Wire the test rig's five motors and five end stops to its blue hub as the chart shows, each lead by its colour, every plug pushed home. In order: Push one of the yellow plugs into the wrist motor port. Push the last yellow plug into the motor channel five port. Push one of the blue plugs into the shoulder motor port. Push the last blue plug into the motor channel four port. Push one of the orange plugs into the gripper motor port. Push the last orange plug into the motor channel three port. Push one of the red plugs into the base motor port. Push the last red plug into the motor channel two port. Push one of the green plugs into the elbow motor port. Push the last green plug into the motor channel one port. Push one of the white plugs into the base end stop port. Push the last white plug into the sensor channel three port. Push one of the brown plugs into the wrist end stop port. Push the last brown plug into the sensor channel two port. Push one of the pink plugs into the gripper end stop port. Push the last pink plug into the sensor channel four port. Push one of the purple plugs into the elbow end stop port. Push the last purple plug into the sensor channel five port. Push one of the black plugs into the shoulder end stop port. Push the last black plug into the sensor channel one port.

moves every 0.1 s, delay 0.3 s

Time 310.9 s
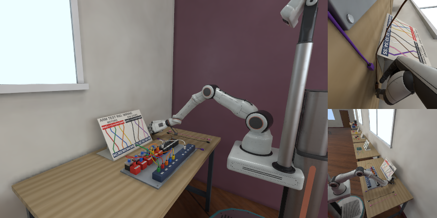C511 R470630598448561560420490440009t522544677i522588678m509562605r486557594l469555585e584523526

Rt506499501
Rt508499501
Rt506501501i500498500
Rt505504500i500496500
Rt505505500i500495500
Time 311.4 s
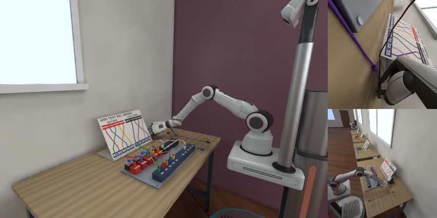C511 R471633597448560560420491440007t516546676i522588678m509562605r486557594l469555585e583524526

Rt505505500i501495500
Rt505505500i501494500
Rt505505500i501493499
Rt504506500i501492499
Rt505501500i501495499
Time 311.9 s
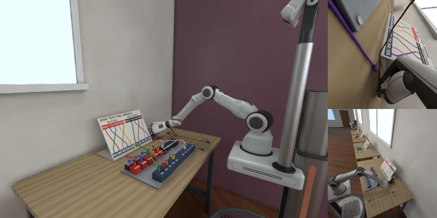C511 R471633597448560560420490440004t517548676i522585679m509562605r486557594l469555585e583524526

Rt505507498i502490497m500500498r500500498l501500499
Rt505514495i503484494m500499495r500500496l501501496
Rt506519494i504480493r500500496
Rt505516495m500500495r500500496l501501496
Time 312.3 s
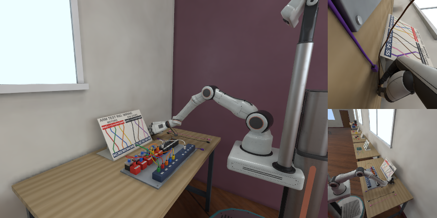C511 R470632597447560560421490440001t517550677i522583679m509562605r486557594l469555585e583525526

Ri503481493m500500495r500500496l501501497
Rt504515495r500501496l501501497
Rm500500496r500501496l500501497
Rm500500496r500501496l500501497
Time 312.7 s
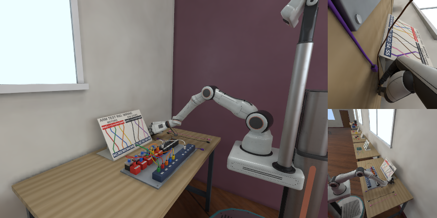C511 R470632597447560560421489440000t519553676i523581679m509561600r486557589l470557580e583525526

R503503500t505518494i504478492m500500496r500501496l500501497
R506491501t505520493i505476490m500500496r500501496l500501497
R510476501499501500500t505521493i505475490m500501497l500501497
R513459497495503503500t504519494i502479492m500501497r499502498
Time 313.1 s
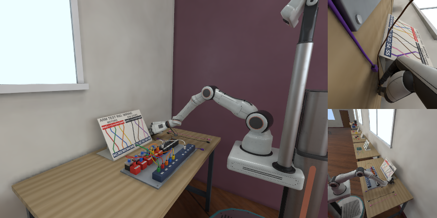C511 R470632597447560560421489440000t518553676i522581679m509562594r486558584l470558576e583525526

R516450489490507507500t505521493i501478492m500502498
R519445478483514512500t505523492i502477491r499502499
R522442469476519517500
R525441464474521520500
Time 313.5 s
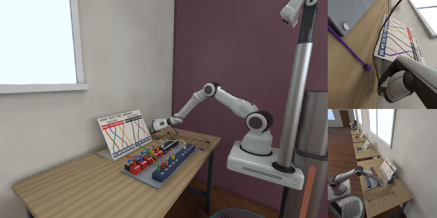C511 R474624596447561559420486442000t518552676i525579678m509563590r486559580l469559572e587517524

R527442462473522521500
R527449460474522520500
R527456460477521520500
R527464460479521520500
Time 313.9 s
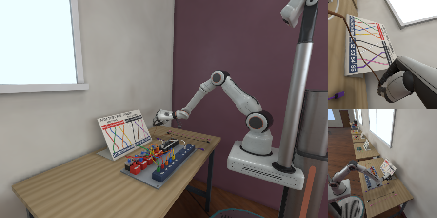C511 R483599584445565553417452473000t517552676i523579678m509564589r485561580l469560572e596496512

R527469461480520519500
R526473462481519517500
R525477462483518516500t507523492i504478491
R526480461484517516500
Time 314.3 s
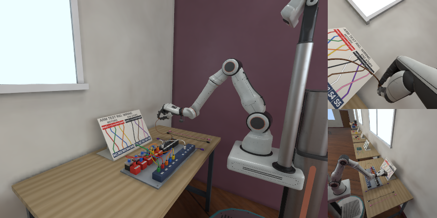C511 R492582568441564548433427514000t517552676i523579678m509564589r485561580l469560572e606482494

R526483461484517516500
R526487461484517515500
R525491461484517513500
R525493462483517512500
